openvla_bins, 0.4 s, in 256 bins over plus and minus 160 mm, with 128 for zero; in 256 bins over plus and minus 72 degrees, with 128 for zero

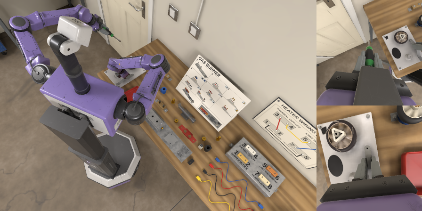R -218 -208 1450, 23 20 95, 64 70 -31, 17. L -352 -507 1394, 49 21 85, 11 95 -29, 25. Base. Camera 1250, 7 -45 -89

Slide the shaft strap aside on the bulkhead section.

128 128 128 128 128 128 97 128 128 128 128 128 128 24 128 128 128
